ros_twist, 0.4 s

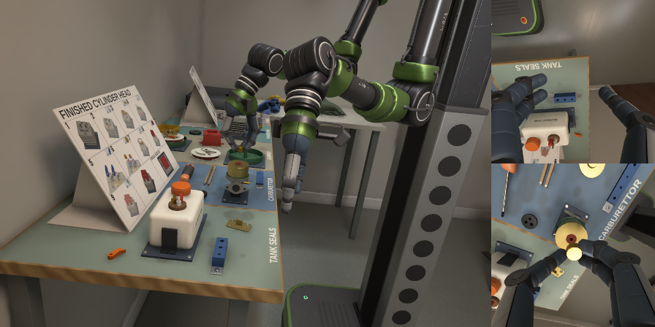R 480 173 158, -6 -2 -100, -85 -53 6, 13, tips 0 -16 145, 12 15 146, -12 14 146. L 371 502 176, 0 0 -100, 17 99 0, 68, tips 0 43 145, 12 -42 147, -12 -42 147. Base. Camera 443 1056 426, 2 -94 -34, -99 -5 9

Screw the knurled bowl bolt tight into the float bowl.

right_twist: {linear: {x: 0.001, y: -0.001, z: -0.016}, angular: {x: 0.00, y: 0.00, z: 0.00}}
right_gripper: {position: 0.000}
right_thumb: {thumb_x: 0.000, thumb_y: 0.000, thumb_z: 0.000}
right_index: {index_x: 0.000, index_y: 0.000, index_z: 0.000}
right_middle: {middle_x: 0.000, middle_y: 0.000, middle_z: 0.000}
left_twist: {linear: {x: 0.000, y: 0.000, z: 0.000}, angular: {x: 0.00, y: 0.00, z: 0.00}}
left_gripper: {position: 0.069}
left_thumb: {thumb_x: 0.000, thumb_y: 0.000, thumb_z: 0.000}
left_index: {index_x: 0.000, index_y: 0.000, index_z: 0.000}
left_middle: {middle_x: 0.000, middle_y: 0.000, middle_z: 0.000}
cmd_vel: {linear: {x: 0.000, y: 0.000}, angular: {z: 0.000}}
